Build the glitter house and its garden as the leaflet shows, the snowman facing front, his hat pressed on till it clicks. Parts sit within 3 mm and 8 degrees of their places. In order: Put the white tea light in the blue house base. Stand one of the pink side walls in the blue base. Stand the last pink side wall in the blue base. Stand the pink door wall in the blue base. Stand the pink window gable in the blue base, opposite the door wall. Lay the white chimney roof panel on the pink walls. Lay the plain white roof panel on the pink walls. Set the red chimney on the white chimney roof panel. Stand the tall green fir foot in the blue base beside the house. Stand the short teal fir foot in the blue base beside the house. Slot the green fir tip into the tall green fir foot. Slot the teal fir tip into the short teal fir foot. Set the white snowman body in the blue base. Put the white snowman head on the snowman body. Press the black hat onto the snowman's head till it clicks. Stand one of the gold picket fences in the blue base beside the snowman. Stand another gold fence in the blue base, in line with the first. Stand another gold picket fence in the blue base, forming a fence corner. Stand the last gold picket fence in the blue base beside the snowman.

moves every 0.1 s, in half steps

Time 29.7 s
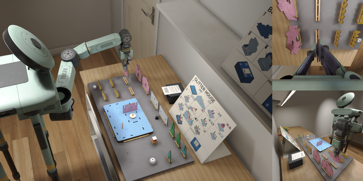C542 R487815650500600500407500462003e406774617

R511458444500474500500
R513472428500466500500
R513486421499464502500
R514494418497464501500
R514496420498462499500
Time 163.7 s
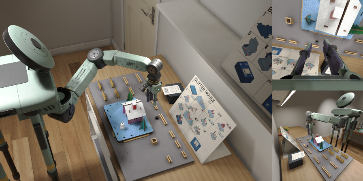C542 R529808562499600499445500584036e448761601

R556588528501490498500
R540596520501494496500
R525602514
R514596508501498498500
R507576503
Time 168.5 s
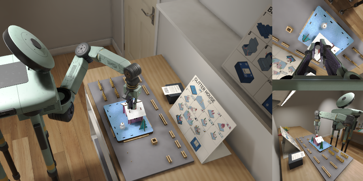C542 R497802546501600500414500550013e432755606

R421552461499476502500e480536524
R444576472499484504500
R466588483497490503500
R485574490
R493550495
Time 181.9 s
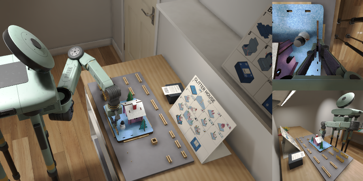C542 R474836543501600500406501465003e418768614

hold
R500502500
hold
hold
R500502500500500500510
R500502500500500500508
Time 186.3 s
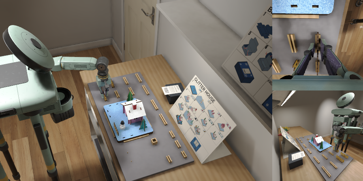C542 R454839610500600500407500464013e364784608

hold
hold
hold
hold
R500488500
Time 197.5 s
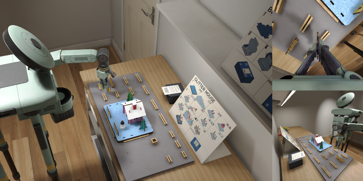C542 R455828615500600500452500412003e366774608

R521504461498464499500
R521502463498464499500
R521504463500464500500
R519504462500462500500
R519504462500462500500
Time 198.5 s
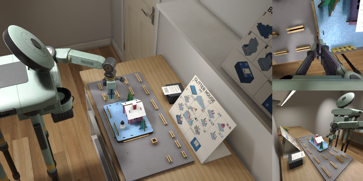C542 R467830595500600500519500402003e378764610

R519506467500468500500e526504510
R512516479498478499500e520532516
R506526490498490499500e508532514
R501520496e504516506
R501506498e499504502
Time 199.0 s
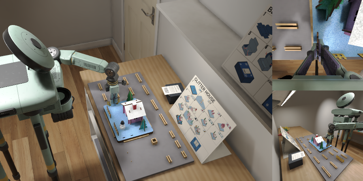C542 R470834589500600499535499407003e382768612

R500500500501500498500
hold
hold
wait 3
R499502502
R499504502
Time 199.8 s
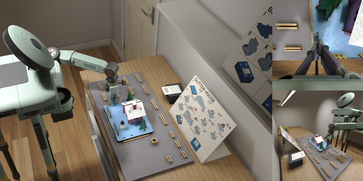C542 R470834589501600499535499407003e382768612

hold
R501502498
hold
R501502496
hold
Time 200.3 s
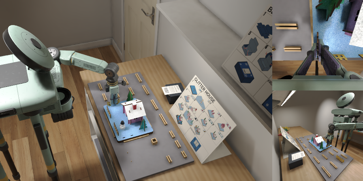C542 R470835589500600499535499406003e382768612

R501502498
R499506502500498500500
R499512502
R499512502
R500508500
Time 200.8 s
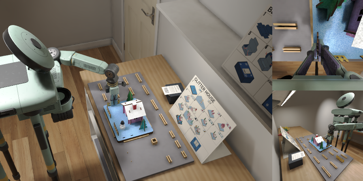C542 R470836590500600499536499407003e382769612

hold
hold
R500502500500500500510
R500502500500500500508
hold
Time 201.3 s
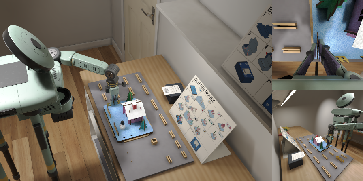C542 R470837590500600499536499407010e382769613

hold
hold
hold
R500482500
R499464502
R499448504500502500500
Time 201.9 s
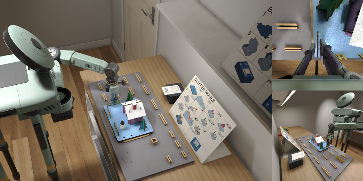C542 R469833590500600500536499407014e382767612

R500446506500508500510
R498460521500520500500
R497482535500530500500
R496498544499536502500
R495502545500536500500
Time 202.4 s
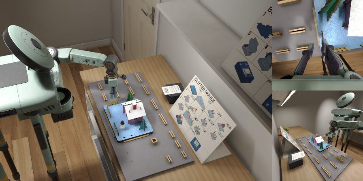C542 R469825595500600499520499402024e380768611

R496504544500536500500
R494502545502538501500
R496504544502538501500
R496504544500536500500
R496502544500536500500
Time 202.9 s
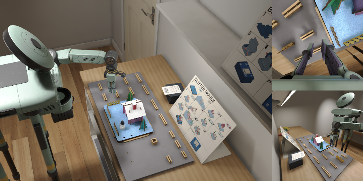C542 R468826607500600499485499401024e378773612

R495502545500538500500
R496502544502536501500
R494504543502536501500
R495502541501536498500
R496502544501538498500
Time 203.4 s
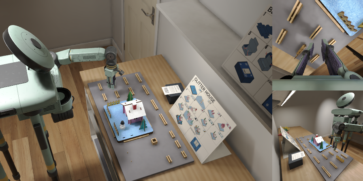C542 R466826620500600499450499414024e377778613

R496502544502536501500
R496504544502536501500
R495502545500538500500
R496502544500538500500
R496502544502536501500
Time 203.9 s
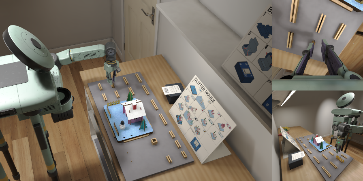C542 R465827632500600499423499436024e378780614

R494502543502536501500
R495502541500536500500
R496506539501534498500
R497514529501524498500
R499520515500512500500
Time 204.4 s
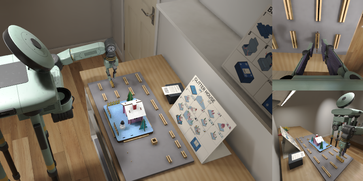C542 R464829642500600499407500462024e379783615

R500516506
hold
hold
hold
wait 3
R500510500
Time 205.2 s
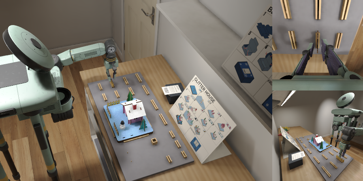C542 R464831643500600500407500464024e379784615

R500522500
R500530500
R500532500
R500526500
R500520500502500501476
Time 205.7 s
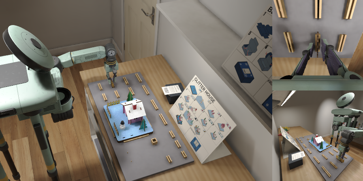C542 R464838643500600500407500464024e379787615

R500512500
hold
hold
hold
R500500500
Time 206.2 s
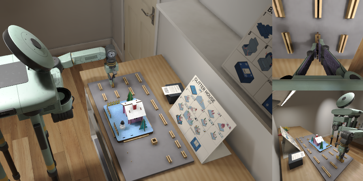C542 R464839643499600500407500464004e379788615

hold
hold
hold
R500488500
R500476500
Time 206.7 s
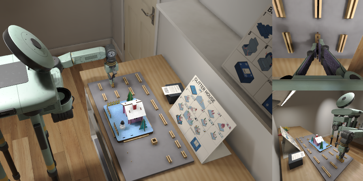C542 R464838643499600500407500464003e379787615

R500462500
R500458500
R500460500
R500470500
R500484500
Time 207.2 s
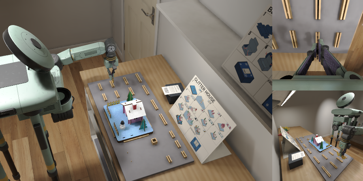C542 R464828643500600500407500464003e380782615

hold
hold
R501480498e499482497
R501454496e501452492
R503428486500494500500e504440489
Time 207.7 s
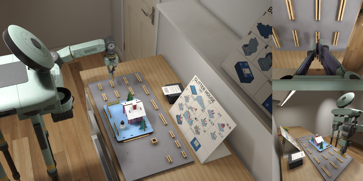C542 R464823643500600500407500464003e380777614

R507414471498488499500
R514418446498480499500
R521432424500472500500
R524460411500466500500
R524482404497462501500
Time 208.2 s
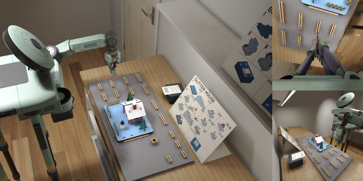C542 R469805624500600501419500442003e381764611

R525492400497460501500
R525496402498462499500e516484498
R525498400498462499500e520484499
R525500400498462499500e524472494
R525500400498462499500e532474495
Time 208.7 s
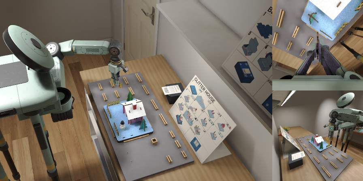C542 R475804598500600500444500417003e386757609

R526500399498462499500e543496506
R526498399498462499500e552502509
R525498400498462499500e559500508
R525498402498462499500e564500505
R527498401498462499500e575506505
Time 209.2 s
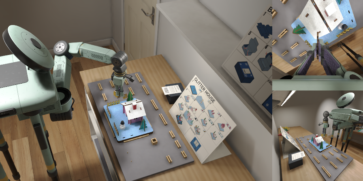C542 R482803571500600500477500403003e400755610

R527498401498460499500e583508502
R526500399498460499500e587504497
R525502400500462500500e591504492
R524506404500462500500e596508485
R525522402498462499500e591508479
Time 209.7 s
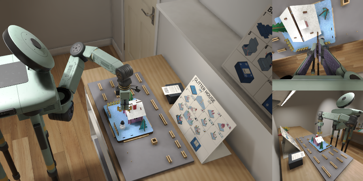C542 R489804544500600500512500401003e424756609

R523540406498464499500e590514477
R520562420498468499500e582528482
R517582438498476499500e563528486
R511594459498484499500e544526491
R505596476499490497500e529530498
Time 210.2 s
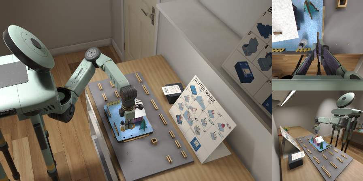C542 R494824527499600500535500406003e445762603

R502576490
R501554498
R500526500
R499508502
hold
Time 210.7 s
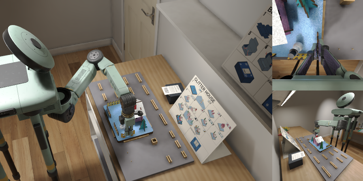C542 R494833526500600499536499407003e447766604

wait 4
R500502500
hold
R498504499
hold
R499504497
hold
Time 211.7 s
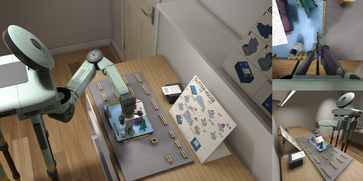C542 R494834526501600500536499407003e447766604

R501504496
R501502496
R501502498
R500504500
R501508503
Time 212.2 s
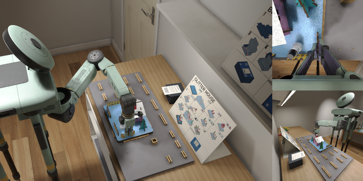C542 R494834526500600500535499406003e447766604

R500512500
R500508500500498500500
hold
hold
R500502500500500500510
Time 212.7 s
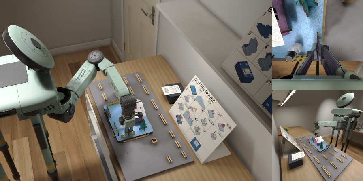C542 R494836526500600499536499407003e447767604

R500502500500500500508
hold
hold
hold
hold
R500484500
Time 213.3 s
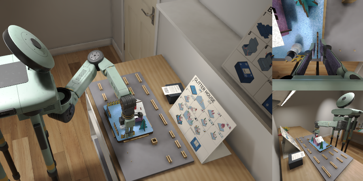C542 R494836526500600499536499407014e447767604

R500468500
R500456500
R498448499
R491434496e491480496
R478424491500500500540e500502500
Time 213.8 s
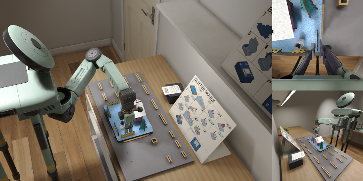C542 R493823526500600499536499407014e445762603

R461424485500500500540e499502502
R451438481499500502540
R457458483501500503540
R469472490
R485486494
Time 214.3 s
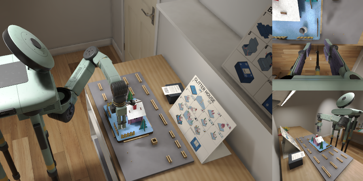C542 R483809522501600500536499407040e443759603

hold
hold
hold
hold
hold
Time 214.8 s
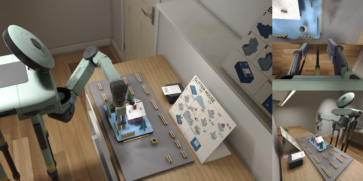C542 R482808521500600500536500407060e443759603

hold
hold
hold
hold
hold
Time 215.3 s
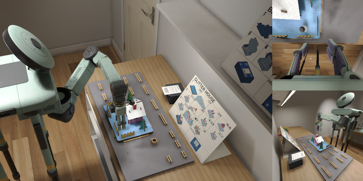C542 R482808521500600500536500407060e443759603

done
